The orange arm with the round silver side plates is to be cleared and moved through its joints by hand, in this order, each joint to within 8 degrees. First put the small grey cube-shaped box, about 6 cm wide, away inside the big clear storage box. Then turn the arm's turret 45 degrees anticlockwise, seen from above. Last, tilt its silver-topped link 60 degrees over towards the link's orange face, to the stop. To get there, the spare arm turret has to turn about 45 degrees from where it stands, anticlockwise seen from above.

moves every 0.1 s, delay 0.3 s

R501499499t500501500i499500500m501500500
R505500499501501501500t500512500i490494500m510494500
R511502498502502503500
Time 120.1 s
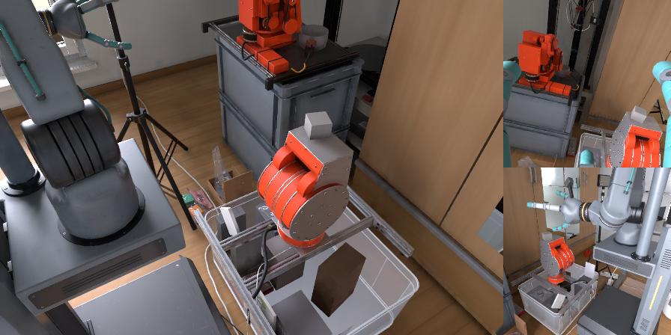C544 R418589482583507555551529419142t500418647i571541647m429541647e392518414

R521505496505504505500t500511499i491495499m509495499
R531508494507506508500t500507499i492496499m508496499
R542511492509509510500t500506500i496498500m503498500
R551513491511511513500t500503500i499500500
R556515490512512514500t500503502i488493501m512493501
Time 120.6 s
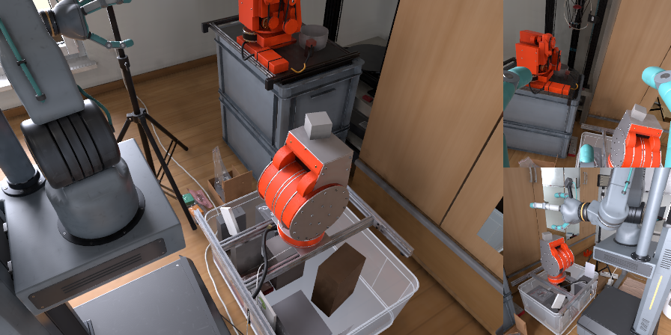C544 R421589482584508553549532419124t500430647i561535647m439535647e393517414

R559516490513513515500t500500501i498499500m502499500
R559516490514513515500t500504501i493495501m507496501
R559516489514513516500t500500499i504502499m496502499
R559516489514513516500
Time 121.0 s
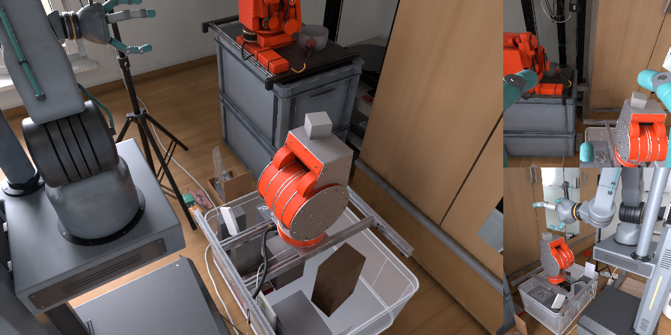C544 R434593479588512546537544418115t500436647i557533647m443533647e400517417

R559515489513513516500
R559516489513513515500
R559515489513513515500
R559515489513513515500
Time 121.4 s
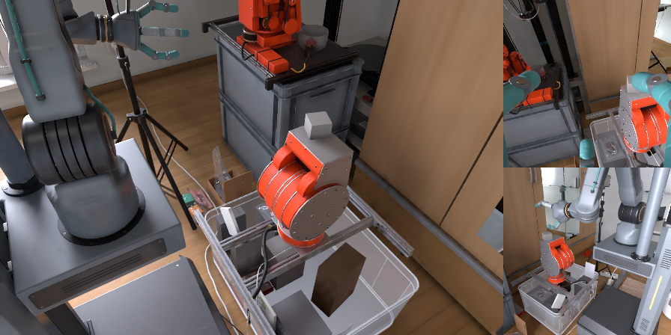C544 R453599476591521536516562423106t500438647i552530647m448530647e410515419

R559515489513513515500
R559515489513513515500
R559515489514513515500
R559515488514513515500
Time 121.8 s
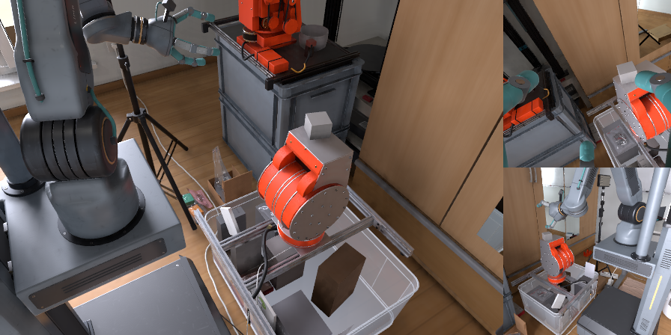C544 R475605472591534525491574434111t500436647i555532646m445531646e422514420

R559515488514513515500
R559515488514512515500
R560516488514512515500
R560517488515512514500
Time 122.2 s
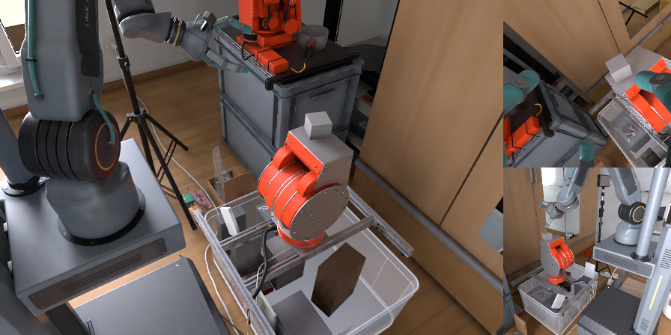C544 R492610469588544519471580447111t500436647i555532646m445531646e435513419

R561519489515512513500
R559526490513512512500
R554534492511510512500
R544542494507507509500
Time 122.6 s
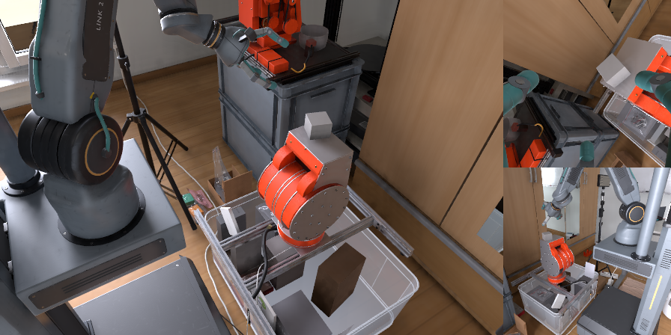C544 R514617465580558514449580468111t500436647i555532646m445531646e447514417

R533543497505505506500
R522539499
R513530500
R507519500
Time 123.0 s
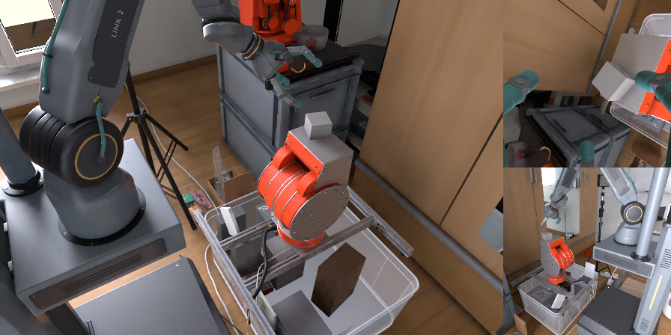C544 R532628462574566513435575485111t500436647i555532646m445531646e462520418

R503509500
hold
hold
hold
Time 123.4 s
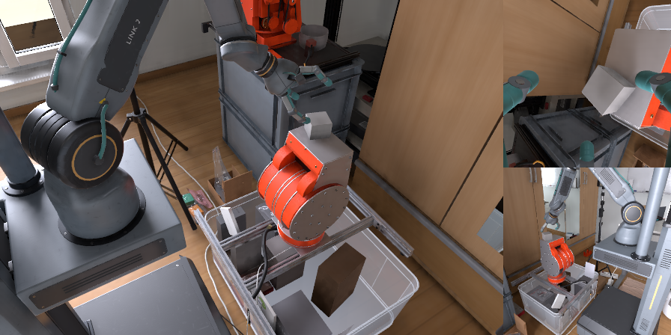C544 R538639462572568513433573488111t500436647i555532646m445531646e469528424

hold
hold
R500498499
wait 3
R504504500t500510500i493496500m507496500
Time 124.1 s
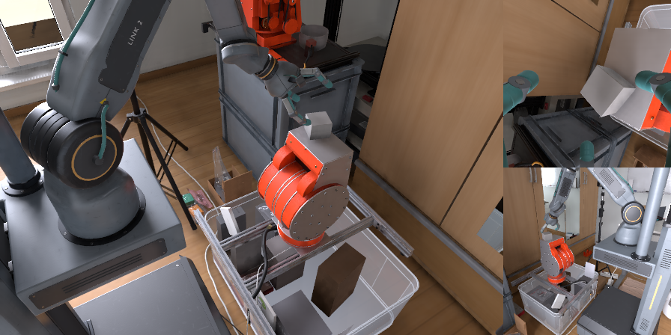C544 R538640462572568513433573488111t500436647i555532646m445531646e470528424

R510510501t500514500i489494500m511494500
R517521503i489494500m511494500
R522528504500500501500i489494500m511494500
R522531504i489494500m511494500
R520529503t500502500i489494500m511494500
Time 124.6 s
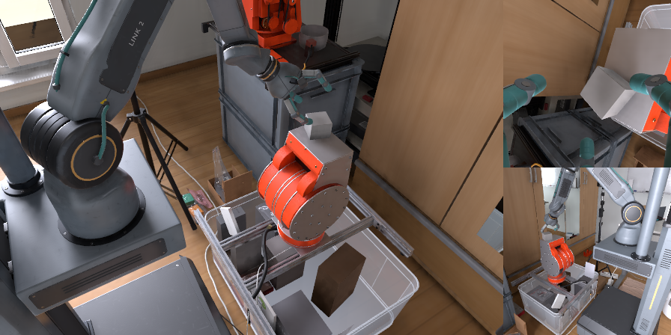C544 R540642463572568513433574488093t500447647i548528646m452527646e471529424

R515524501t500505500i490494500m510494500
R511518501t500511500i501500500m500500501
R507512500t500512500i501502500m499502500
R504506500t500501500i497500500m503501500
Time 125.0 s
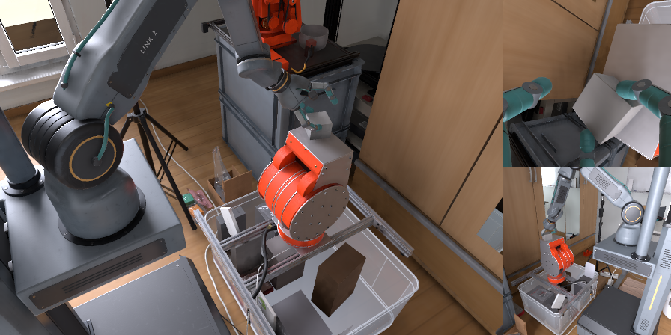C544 R547652464572569512432573488073t500451647i536521646m463521646e478538428

Rt500500499i491496499m509496498
Rt500503498i486492497m515492496
Rt500510497i481490494m520489494
Rt500509498
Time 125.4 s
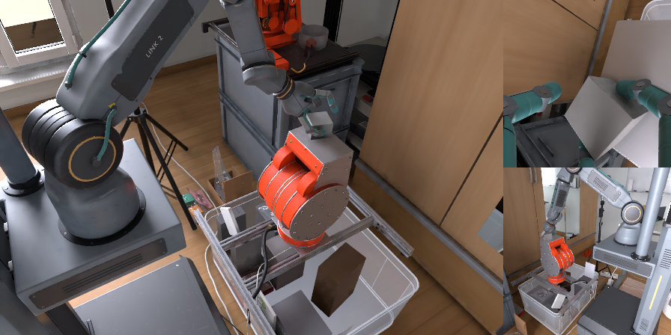C544 R549656464572569513432573488067t500460647i537521647m463521647e481542430

Ri481493495
hold
hold
hold
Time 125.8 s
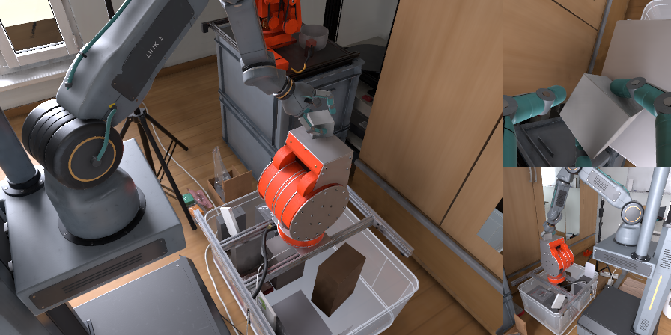C544 R549656464572568513433573488056t500468644i535515646m465514646e481542430

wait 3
R500491499
R500482499
R501469495
R502462488
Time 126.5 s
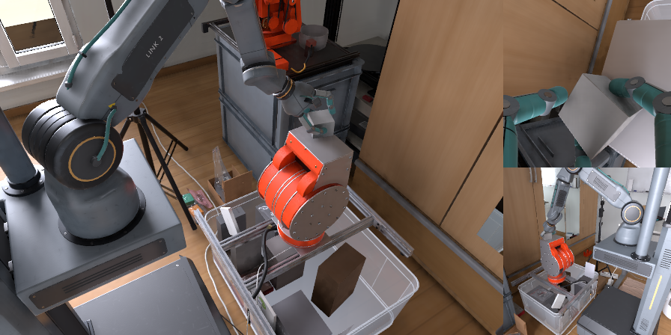C544 R549656464572568513433573488055t500469644i535514646m465513646e481542430

R506464471497500504500
R510473454493500508500
R514486440491500514500
R515495436492499517500
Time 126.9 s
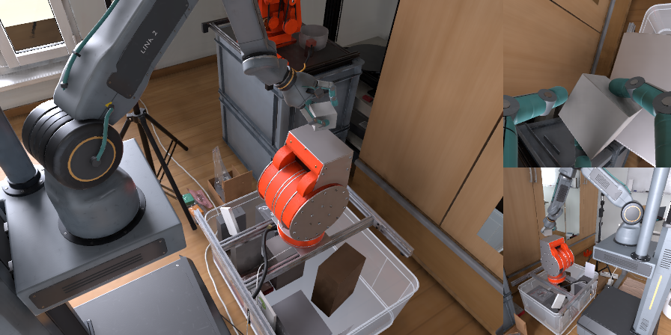C544 R550648463572568513433573488055t500469644i535514646m465513646e479537426

R514499441495497517500
R511501449499496516500
R509501455502495514500
R509501462504495510500
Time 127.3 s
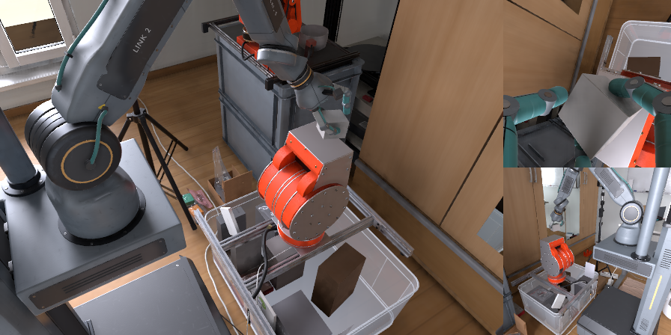C544 R554643444561579506423561482055t500469644i535513646m464513646e481528414

R507501469505495506500
R506502475505496504500
R503503478505496503500
R502503478505496503500
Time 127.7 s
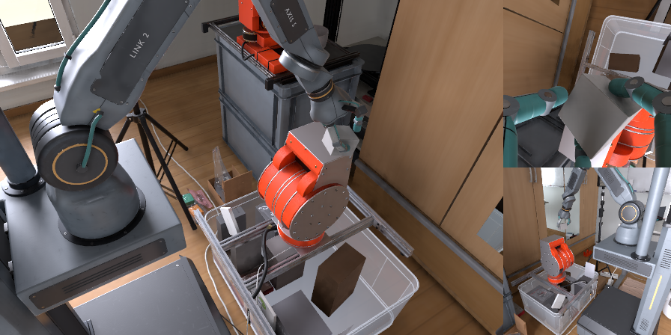C544 R557643429548587511416549478055t500469644i535513646m464513646e485525401

R503503478505496502500
R503503478505497501500
R503506477506497500500
R502508475506497498500
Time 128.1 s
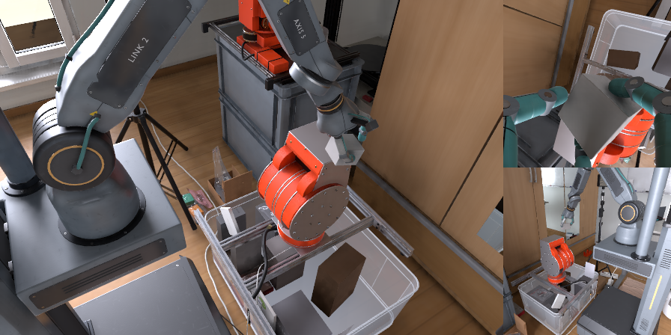C544 R558644422544588518415547477055t500469644i535513646m464513646e488525394

R503510473507497496500
R504510472507497494500
R504514470507497494500
R502525464506498490500
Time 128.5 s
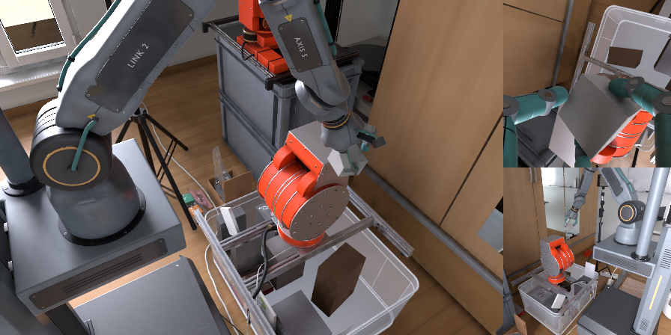C544 R559647415543587525416548477055t500469644i535513646m465513646e492526388

R500538459505500487500
R498549459501501485500
R496557463498502486500
R493562472495503488500
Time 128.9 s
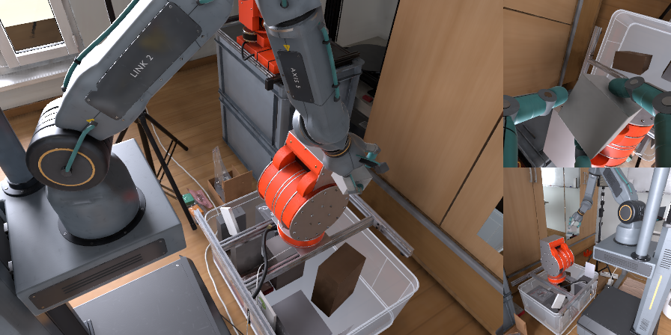C544 R561653405549581534421557478055t500469644i535513646m465513646e497529380

R490566481495503490500
R488567488495502493500
R487569492496501495500
R487569494497500496500
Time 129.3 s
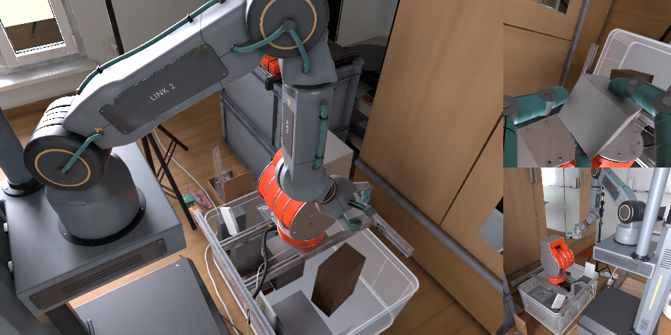C544 R560671394561573531430568479055t500469644i535513646m465513646e510545374

R487569495498500497500
R486568495498500498500
R486568495499500498500
R486568495
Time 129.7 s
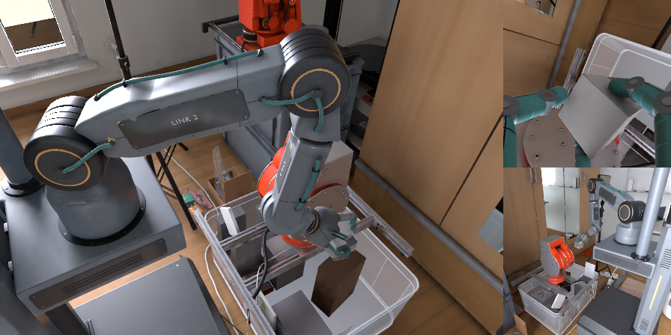C544 R556694391565570528434571476055t500469644i535513646m465513646e521569374

R486568495500499499500
R487567495500499499500
R487567494500499499500
R487567494500499499500
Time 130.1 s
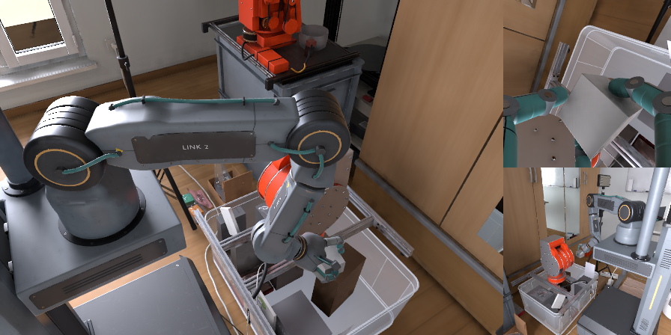C544 R553714389567569527435572476055t500469644i535513646m465513646e526594373

R487566494500499499500
R488560495
R489551496
R492538497499499500500
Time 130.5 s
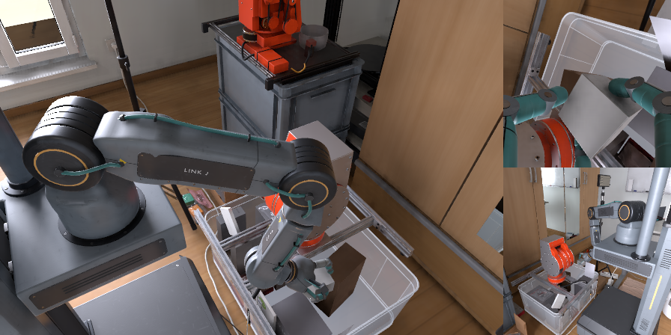C544 R549737388567569528436573475055t500469644i535513646m465513646e524617371

R494526497
R497514498
R498506499500500500500
hold
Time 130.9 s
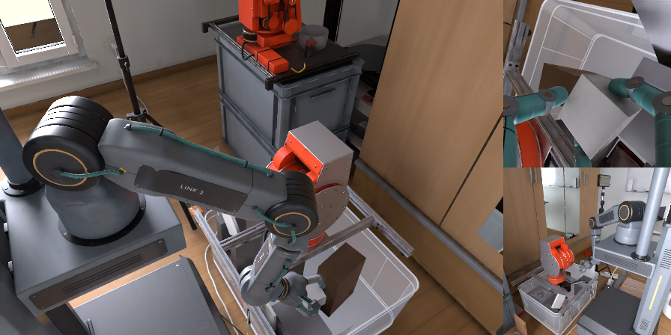C544 R545755386567568528437573474055t500469644i535513646m465513646e518635368

hold
hold
R500499500
R500503500e500505500
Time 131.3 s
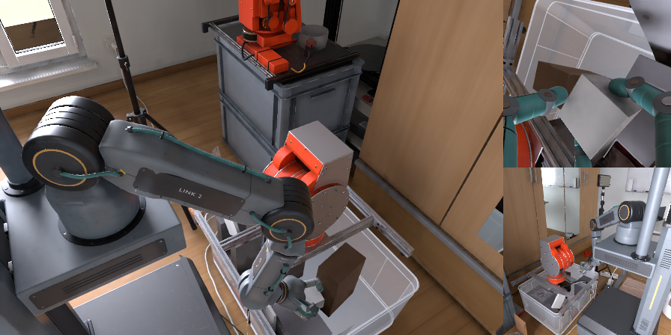C544 R544759386567568528437573474055t500469644i535513646m465513646e517639368

R500511500e500512500
R500521500e499522500
R500529500e498530500
R500531500e498532500
R500530500e499531500
R499528500e500529500
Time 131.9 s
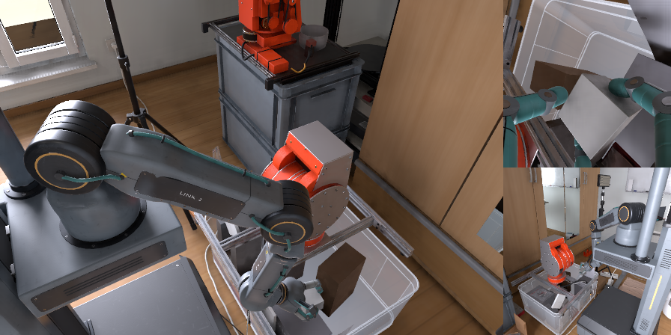C544 R544763386567568528437573474055t500469644i535513646m465513646e517643368

R499528500e500529500
R499526500e500528500
R500525500e500526499
R500520500e502522499
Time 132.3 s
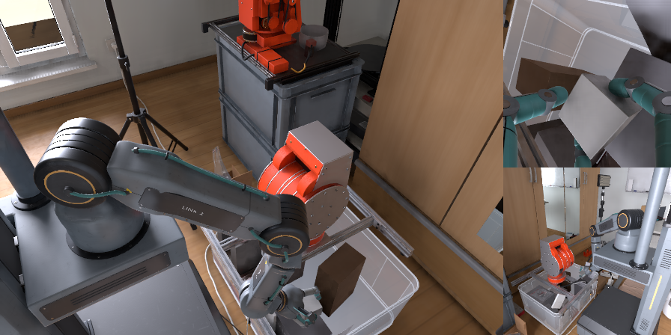C544 R544773386567568528437573474055t500469644i535513646m465513646e516653368

R500513500e503514499
hold
hold
hold
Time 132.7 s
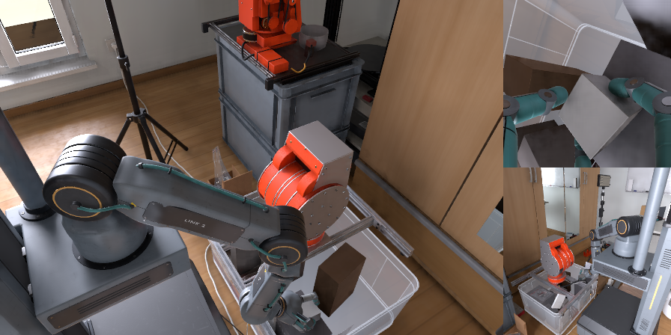C544 R544781386567568528437573474055t500469644i535513646m465513646e516662368

hold
R500497500t500498500i485495496m515495496
R500496500t500488502i497502500m504502500
R500495500t500475503i513511502m488511502
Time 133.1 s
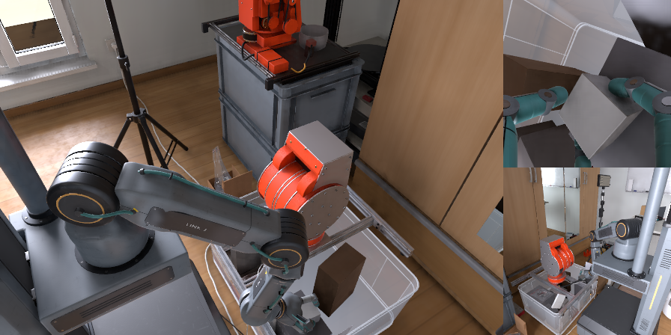C544 R544783386567568528437573474055t500469644i535513646m464513646e517663368

Rt500471502i521516501m480516501
Ri521517499m479517499
Ri511511499m488511499
Rm496505499
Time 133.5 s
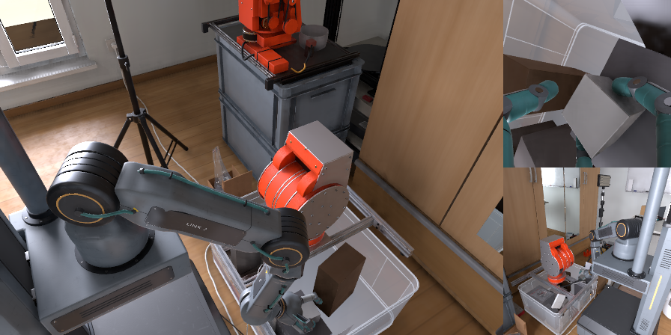C544 R544783386567568528437573474066t500457646i537516647m463516647e517662368

Ri500501500m500501500
hold
hold
R500500500
hold
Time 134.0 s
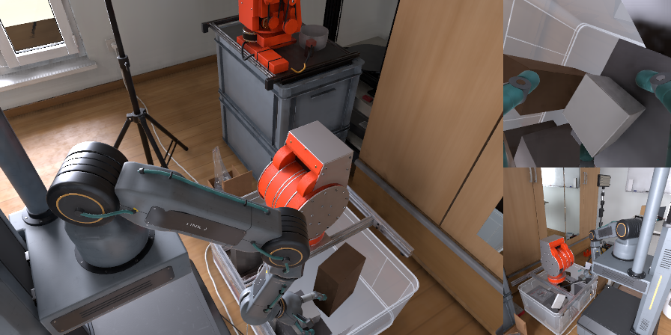C544 R544782386567568528437573474111t500437647i555532647m444532647e517662368

hold
R498494500
R496487499
R494478498
R492471497
R490461497500499499500
R488452499501499499500
